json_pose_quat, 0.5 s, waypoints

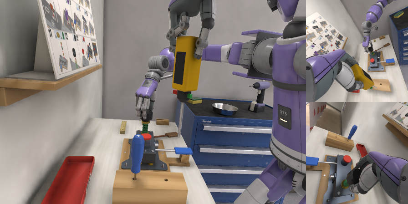R 458 -213 157, 0 -1 -100, 58 82 -1, 44, tips 15 16 124, 24 75 125, 7 76 125, -10 41 59. L 425 115 408, -1 2 -100, -44 90 2, 35, tips 14 -20 124, 24 -70 125, 5 -70 125, -10 -43 56. Base. Camera 552 501 403, -16 -95 -26, -99 14 9
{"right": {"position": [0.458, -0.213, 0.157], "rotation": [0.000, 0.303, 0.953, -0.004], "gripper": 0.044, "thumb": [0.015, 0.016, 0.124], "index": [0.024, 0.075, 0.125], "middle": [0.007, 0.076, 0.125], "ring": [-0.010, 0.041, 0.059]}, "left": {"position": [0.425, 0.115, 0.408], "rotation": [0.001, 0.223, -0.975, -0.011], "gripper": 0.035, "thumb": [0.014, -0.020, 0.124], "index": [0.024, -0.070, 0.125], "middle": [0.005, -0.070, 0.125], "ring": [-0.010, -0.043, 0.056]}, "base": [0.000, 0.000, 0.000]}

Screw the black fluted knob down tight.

{"right": {"position": [0.457, -0.213, 0.156], "rotation": [0.000, 0.652, 0.758, -0.001], "gripper": 0.029, "thumb": [0.019, 0.038, 0.120], "index": [0.023, 0.064, 0.123], "middle": [0.006, 0.065, 0.122], "ring": [-0.010, 0.043, 0.056]}, "left": {"position": [0.425, 0.115, 0.409], "rotation": [0.000, 0.223, -0.975, -0.011], "gripper": 0.020, "thumb": [0.020, -0.064, 0.106], "index": [0.021, -0.046, 0.117], "middle": [0.005, -0.049, 0.116], "ring": [-0.010, -0.044, 0.056]}}
